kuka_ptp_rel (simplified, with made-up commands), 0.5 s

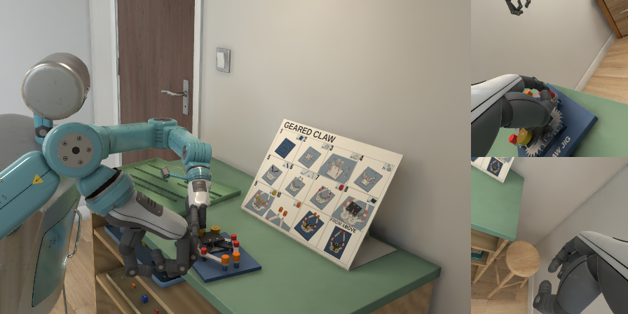R joints 139 83 -80 113 95 -90 23, 490 -392 208, 0 0 -100, 99 15 0, 8, tips 18 30 107, 18 63 108, 6 43 74. L joints 104 55 -84 122 98 -44 -12, 491 86 35, 5 -21 -98, -25 94 -21, 0, tips 33 -78 95, 29 -115 119, 5 -40 64. Torso joints 110. Base. Camera 600 -966 574, -2 95 -30, 100 4 5

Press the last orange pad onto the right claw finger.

R: PTP_REL {A1 0.04, A2 0.00, A3 0.03, A4 0.07, A5 0.01, A6 -0.05, A7 0.07}
L: PTP_REL {A1 1.47, A2 -0.01, A3 1.39, A4 0.03, A5 1.70, A6 -1.70, A7 0.55}
L: SET_index({index_x -1.0, index_y 5.0, index_z 2.8})
